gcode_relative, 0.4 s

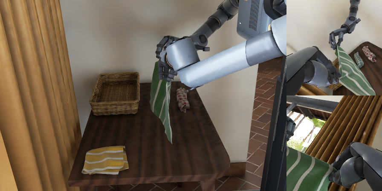R 435 -103 314, 66 49 -57, 52 24 82, 0, tips 15 40 124, 24 49 124, 6 52 126, -13 48 121. L 435 150 313, 14 -43 -89, -3 90 -43, 0, tips 15 -45 124, 24 -51 125, 6 -50 126, -13 -47 121. Base. Camera 538 1063 648, -1 -92 -40, -100 3 -4

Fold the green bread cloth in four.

T1 G91 G1 X-36.7 Y1.8 Z-5.0 A2.5 B0.3 C3.5 S0.0
T2 G91 G1 X-33.8 Y0.1 Z-1.3 A0.1 B0.8 C-0.2 S0.0
